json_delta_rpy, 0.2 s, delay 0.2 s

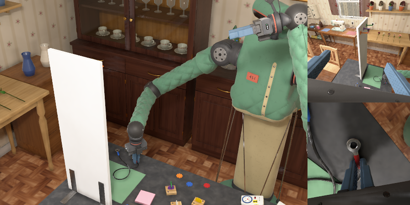R 618 -457 12, 0 0 -100, -90 43 0, 8. L 712 31 868, 44 -84 -32, -89 -37 -27, 110. Camera 1800 454 1289, -71 -48 -52, -57 82 1

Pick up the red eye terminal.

{"right": {"position": {"x": 4.4, "y": 0.0, "z": 29.0}, "rotation": {"roll": -0.5, "pitch": -3.2, "yaw": 4.8}, "grip": 0.00}, "left": {"position": {"x": 0.0, "y": -22.5, "z": -31.7}, "rotation": {"roll": -0.2, "pitch": 1.5, "yaw": 0.5}, "grip": 0.62}}
